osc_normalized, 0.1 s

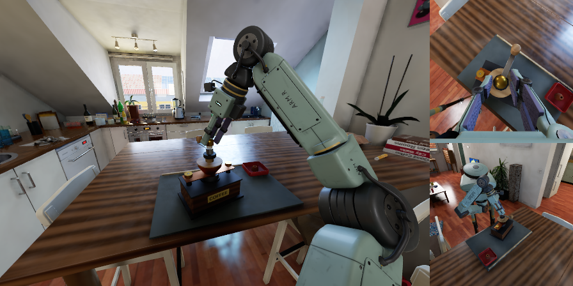R 655 128 225, 20 45 -87, 92 -40 0, 36. Base. Head 13 19. Camera 247 21 352, 92 21 -32, 22 -97 0

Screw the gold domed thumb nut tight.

[0.005, -0.001, 0.003, -0.001, 0.002, 0.303, 0.40, 0.000, 0.000, 0.000, 0.000, 0.000]
